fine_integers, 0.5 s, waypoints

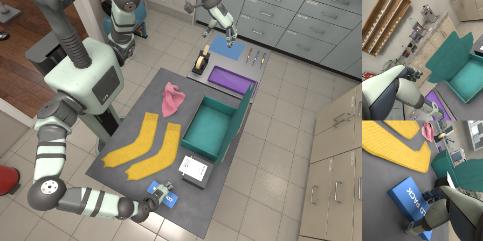R 541 -274 18, 20 -2 -98, 11 99 0, 74, tips 13 -3 105, 18 83 106, 3 83 105, -10 83 102. L 503 249 475, 0 0 -100, -100 0 0, 81, tips 13 10 103, 18 -89 104, 3 -89 105, -11 -90 102. Base. Camera 604 -320 929, -15 42 -89, 90 43 5
54060,-27443,1834,1618,29302,-95,7353,1269,-307,10459,1760,8323,10580,338,8289,10521,-1045,8275,10221,50297,24883,47546,-22223,22198,24,8060,1262,1030,10332,1773,-8900,10427,338,-8950,10526,-1054,-9013,10209,0,0,0

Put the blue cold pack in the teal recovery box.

54069,-27448,1844,1569,29296,-50,3928,1271,1052,10458,1757,7033,10570,338,7179,10532,-1047,7092,10175,50314,24890,47529,-22239,22214,27,8060,1262,1030,10332,1773,-8900,10427,338,-8950,10526,-1054,-9013,10209,-43,13,1
